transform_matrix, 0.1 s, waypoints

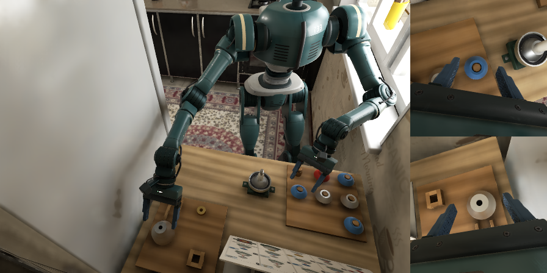R 660 -558 100, 58 -22 -79, -35 -94 0, 88. L 559 -61 86, 36 -39 -85, -75 -66 -1, 70. Base. Camera 987 -394 820, -68 0 -73, 6 100 -6
right matrix: 0.736 -0.353 0.578 0.660 -0.276 -0.936 -0.220 -0.558 0.618 0.003 -0.786 0.100; gripper: 0.088
left matrix: 0.553 -0.752 0.360 0.559 -0.642 -0.659 -0.392 -0.061 0.532 -0.014 -0.847 0.086; gripper: 0.070
base: 0.000 0.000 0.000

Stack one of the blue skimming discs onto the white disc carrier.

left matrix: 0.552 -0.752 0.360 0.561 -0.642 -0.659 -0.392 -0.063 0.532 -0.015 -0.847 0.073
